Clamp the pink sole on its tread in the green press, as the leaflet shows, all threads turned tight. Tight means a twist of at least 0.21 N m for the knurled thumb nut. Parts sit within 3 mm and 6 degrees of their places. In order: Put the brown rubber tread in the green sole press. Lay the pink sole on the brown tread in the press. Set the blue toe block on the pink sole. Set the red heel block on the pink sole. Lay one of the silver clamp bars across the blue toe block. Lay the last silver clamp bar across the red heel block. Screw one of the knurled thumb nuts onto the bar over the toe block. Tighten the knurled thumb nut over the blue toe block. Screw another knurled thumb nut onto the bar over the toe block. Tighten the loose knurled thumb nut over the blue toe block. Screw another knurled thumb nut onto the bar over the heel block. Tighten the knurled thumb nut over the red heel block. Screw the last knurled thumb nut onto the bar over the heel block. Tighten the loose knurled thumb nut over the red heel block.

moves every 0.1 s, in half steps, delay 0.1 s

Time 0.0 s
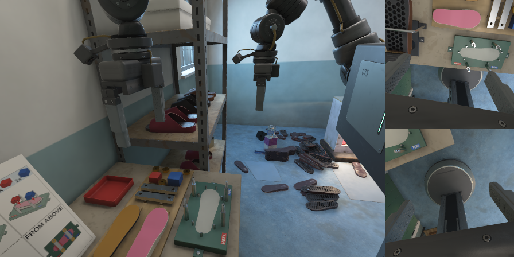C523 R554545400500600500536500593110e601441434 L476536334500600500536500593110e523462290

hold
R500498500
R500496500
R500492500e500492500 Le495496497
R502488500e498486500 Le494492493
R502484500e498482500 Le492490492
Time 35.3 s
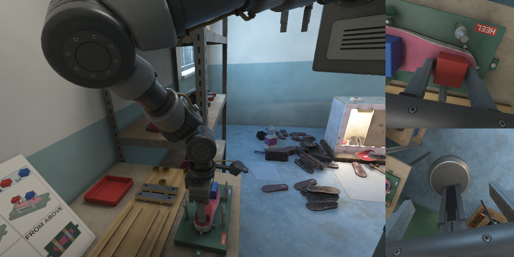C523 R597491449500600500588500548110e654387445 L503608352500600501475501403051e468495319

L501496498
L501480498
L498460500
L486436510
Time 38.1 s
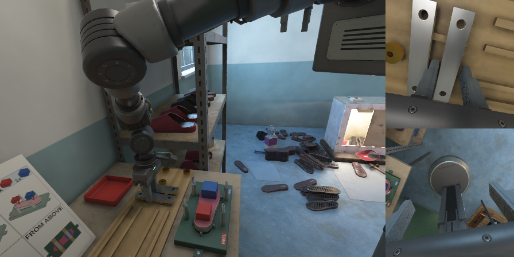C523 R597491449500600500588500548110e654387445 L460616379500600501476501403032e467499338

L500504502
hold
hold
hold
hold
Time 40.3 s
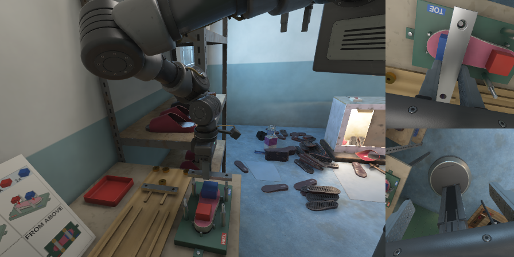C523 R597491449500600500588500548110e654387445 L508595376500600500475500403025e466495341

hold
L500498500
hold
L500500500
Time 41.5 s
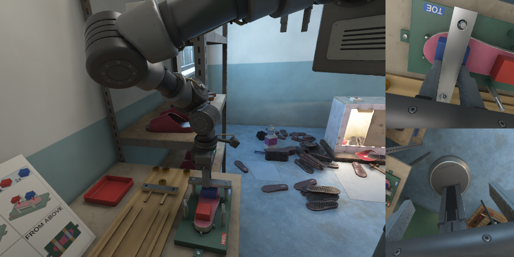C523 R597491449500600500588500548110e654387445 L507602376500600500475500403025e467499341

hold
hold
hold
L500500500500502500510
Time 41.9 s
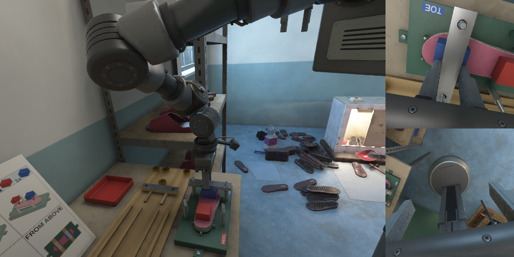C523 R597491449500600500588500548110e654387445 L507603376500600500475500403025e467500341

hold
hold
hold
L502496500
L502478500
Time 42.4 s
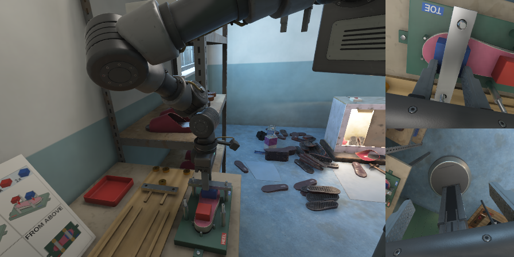C523 R597491449500600500588500548110e654387445 L507603376500600500474500403035e467500340

L494460501
L460462514
L424478525500498500500
L395500532
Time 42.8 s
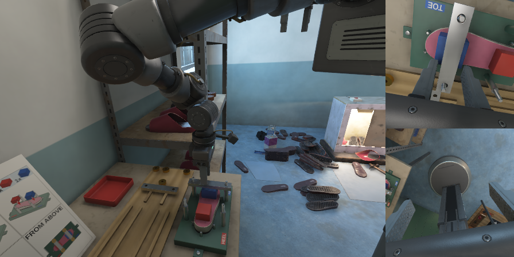C523 R597491449500600500588500548110e654387445 L504597377500600500474500403035e466496339

L383516535
L377522535e498490507
L377522537e498492523
L382522538e500502533
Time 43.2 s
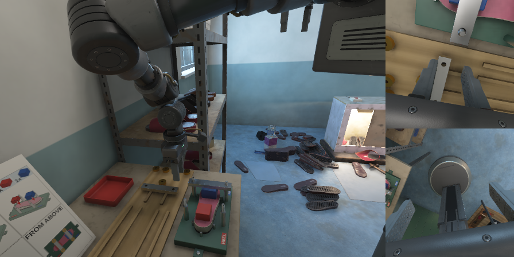C523 R597491448500600500588500548110e654387445 L480599384500600500475500403035e465492337

L389520534
L416514527
L443510518
L471506509
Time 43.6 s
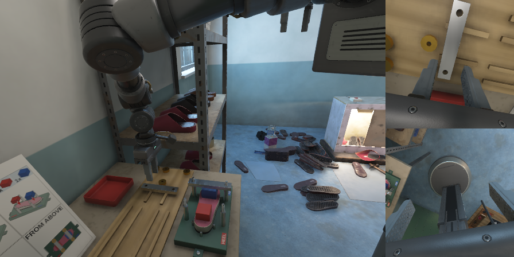C523 R597491449500600500588500548110e655387444 L458603391501600500475500403035e465494345

L490502502
hold
hold
hold
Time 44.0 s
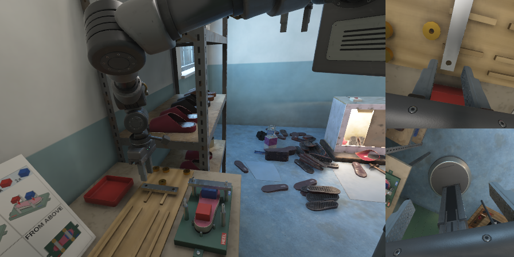C523 R597491449500600500588500548110e655387444 L454604392500600500475500403035e466494347

hold
L500516500
L502532500
L502546500
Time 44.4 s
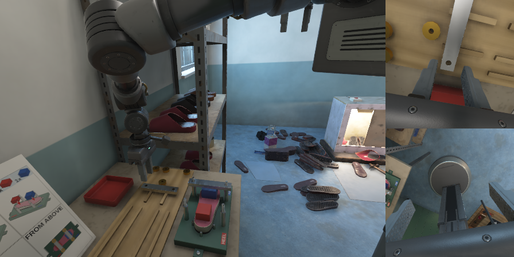C523 R597491449500600500588500548110e655387444 L454605392500600500475500403035e466495347

L502552501
L500544502
L500530500500500500480
L500514500
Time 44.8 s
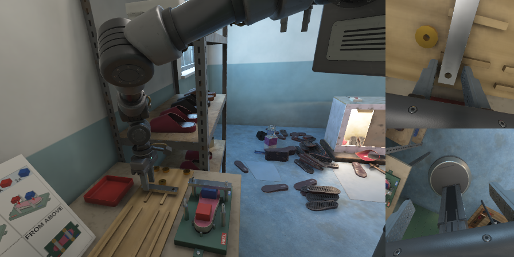C523 R597491449500600500588500548110e655387444 L454615392500600500475500403035e468501351

hold
hold
hold
hold
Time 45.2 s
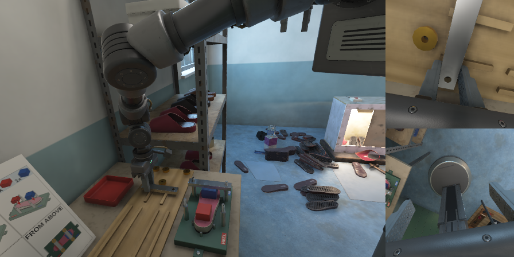C523 R597491449500600500588500548110e655387444 L454617392500600500475500403025e469503352

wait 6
L500476500
L501448498
L507414494
L517394485
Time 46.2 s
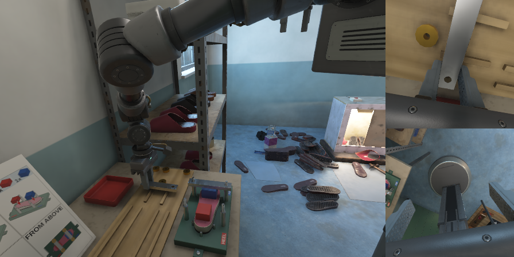C523 R596491449500600500588500548110e655387444 L454612392500600500475500403025e467500349

L538398464
L563422439e490448420
L581454420e498464418
L589480412e505478420
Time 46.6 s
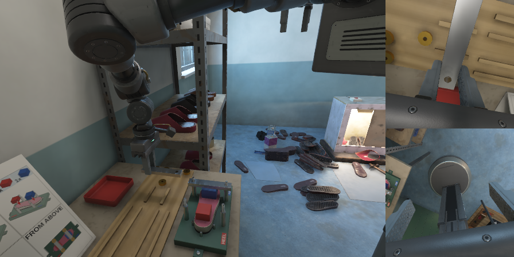C523 R597491449500600500588500548110e654387445 L461593385499600500475500403025e464487335

L593496411e509490430
L595500408
L592500413
L585502419
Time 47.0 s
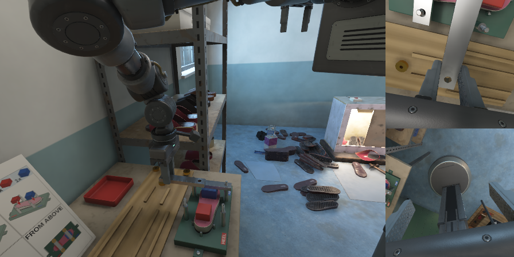C523 R596491448500600500588500548110e654387445 L480591366499600500475500403025e465484319

L558516444
L528528472
L508522492
hold
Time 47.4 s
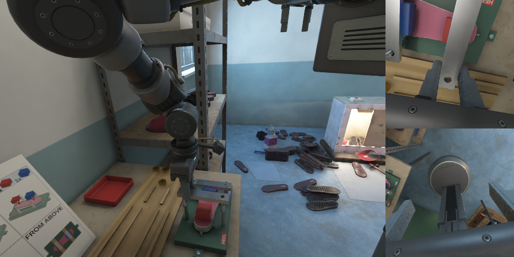C523 R597490448500600500588500548110e655387444 L493594354499600500475500403025e467485313

L500500502
hold
hold
hold
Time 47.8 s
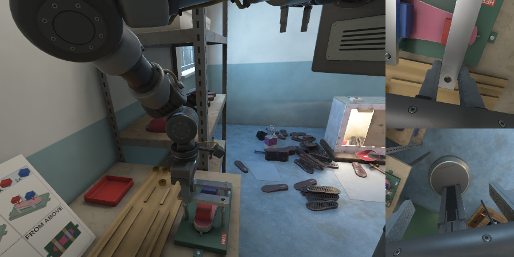C523 R596491449500600500588500548110e655387444 L493596354500600500475500403025e467486313

L502500501
L502502501
L500506502
L500510500
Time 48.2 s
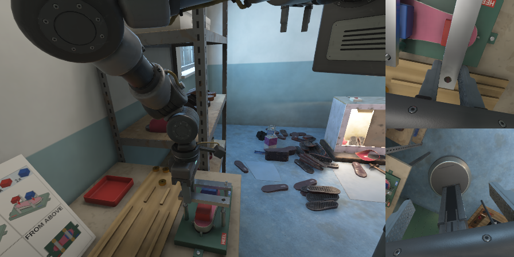C523 R597491449500600500588500548110e655387444 L493596354500600500475500403025e467486313

L502518500
L502522500
L502526500
L500524500
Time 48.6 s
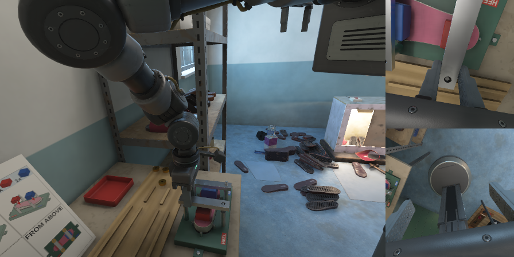C523 R597491449500600500588500548110e655387444 L493600354500600500475500403025e467488315

L500512500
L502502500
hold
hold
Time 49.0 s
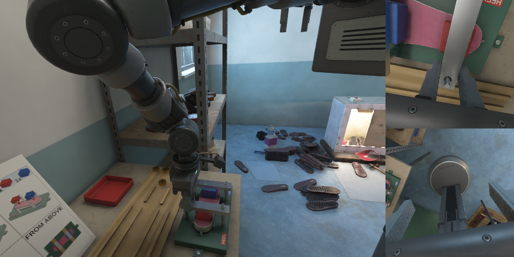C523 R596491449500600500588500548110e655387444 L493603354500600500475500403025e467490316

hold
hold
L500500502
hold
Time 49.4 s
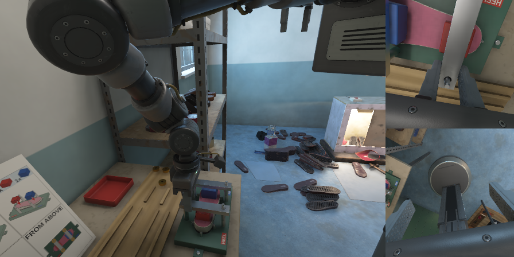C523 R597491449500600500588500548110e655387444 L493603354500600500475500403025e467490316

hold
L500500500500500500510
hold
hold
hold
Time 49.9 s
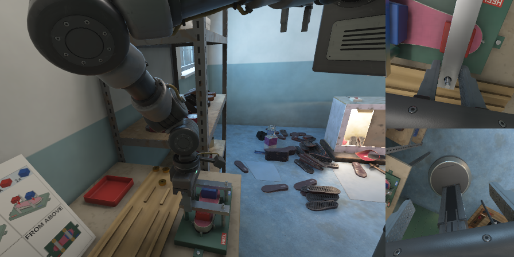C523 R597491449500600500588500548110e655387444 L493603354500600500475500403035e467490316

L500488500
L500468502500498500500
L492442516500488500504
L479422538500472500500
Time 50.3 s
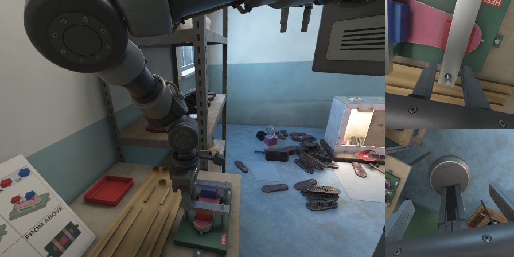C523 R596491449500600500588500548110e655387444 L493600354500600500476500403035e467489315

L460426564500450500500e489470521
L446452588500430500500
L435478605500420500500
L433492612500416500500
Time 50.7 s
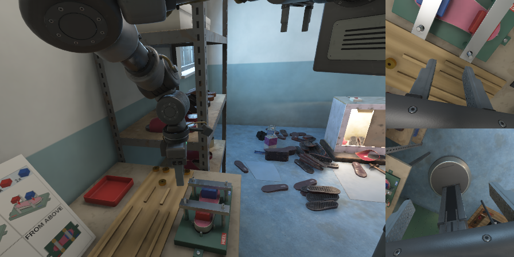C523 R597490448500600500588500548110e654387445 L486587366500600501509501400039e465483319

L432504610500416500500
L434518607500418500500
L446542590500430500500e504530592
L461574565500448500500
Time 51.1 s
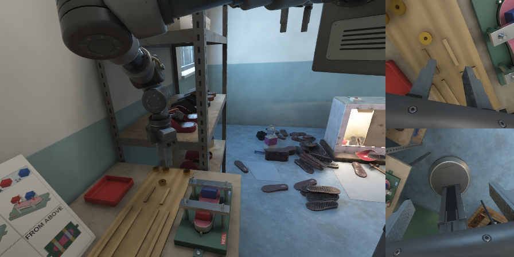C523 R596491449500600500588500548110e654387445 L471588390500600501564500423039e464487337

L475584539500468500500
L488572517500486502500
L497546503500496502500
hold
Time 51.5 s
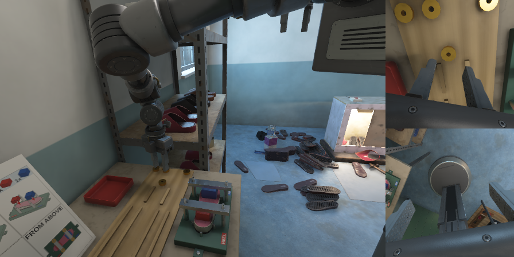C523 R597491449500600500588500548110e654387445 L466603400501600500582500443039e467496351

L500502498
hold
L500500500
L500510500
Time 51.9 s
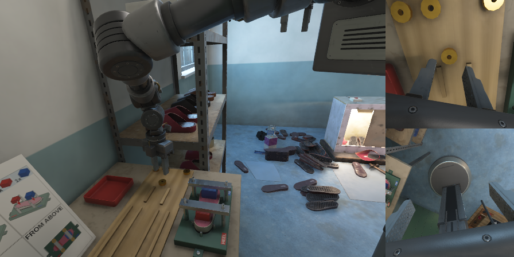C523 R597491448500600500588500548110e654387445 L466605399500600500582500443039e467498351

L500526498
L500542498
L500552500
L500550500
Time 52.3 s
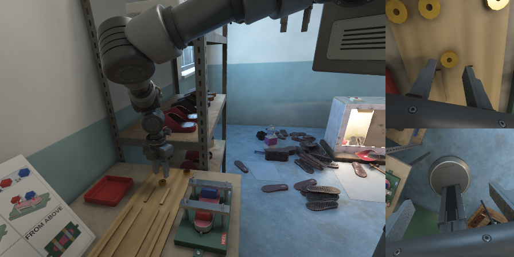C523 R597491449500600500588500548110e654387445 L465610399500600500582500443039e468501352

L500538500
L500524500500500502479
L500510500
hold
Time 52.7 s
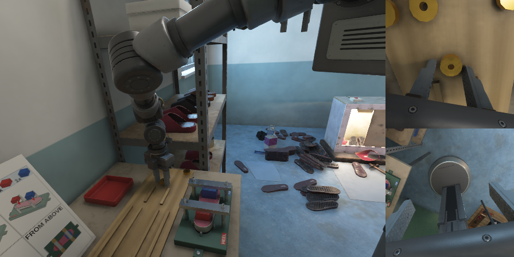C523 R597491449500600500588500548110e654387445 L465618399500600500582500443039e471506355

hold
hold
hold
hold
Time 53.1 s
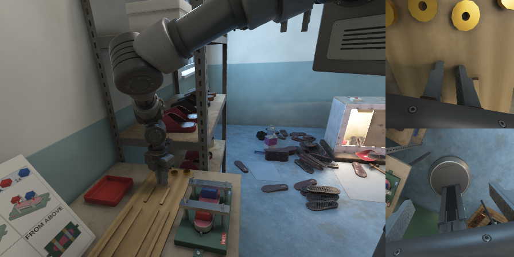C523 R597491449500600500588500548110e654387445 L465619399499600500582501443018e471506355

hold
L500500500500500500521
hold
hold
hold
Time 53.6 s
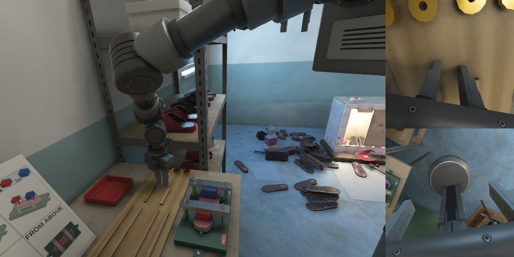C523 R597491449500600500588500548110e654387445 L465619399499600500582501443032e471506355

hold
hold
L502492500
L502478500
L500462500
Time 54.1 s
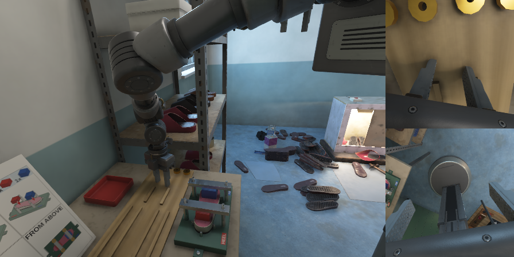C523 R597491449500600500588500548110e654387445 L465618399499600500582501443039e471506355

L498446500e484462485
L498444500
L500456500
L502474500
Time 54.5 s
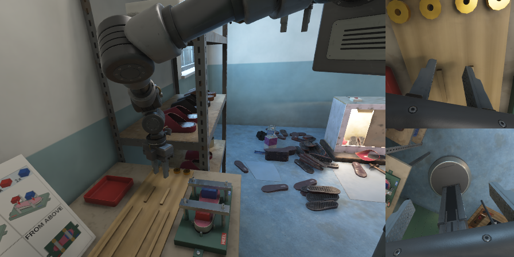C523 R597491449500600500588500548110e654387445 L465607399499600500582501443039e468500352

hold
hold
hold
hold
L509500512500480498500
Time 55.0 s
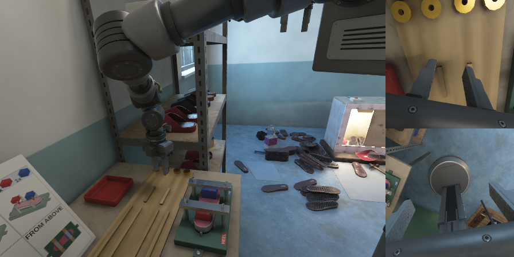C523 R597491449500600500588500548110e654387445 L465605399499600500582501443039e467498351

L519500526500456498500
L531500542500432500500
L538500552500416500500
L539500556500408500500e516522539
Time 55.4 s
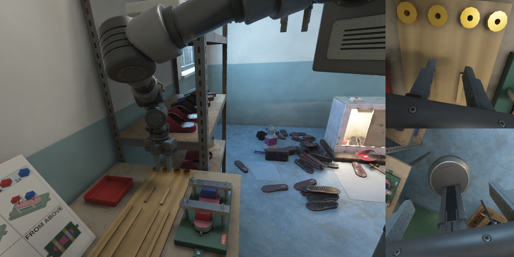C523 R597491448500600500588500548110e654387445 L469605404500600500595500469039e468500354

L538500554500408500500e517520543
L532498546500424500500
L525500533500444500500
L512500516500470500500
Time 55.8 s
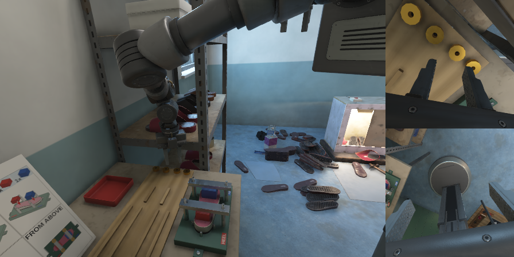C523 R597491449500600500588500548110e654387444 L477605415500600500595500531039e472505363

hold
L500500500
hold
L500502500
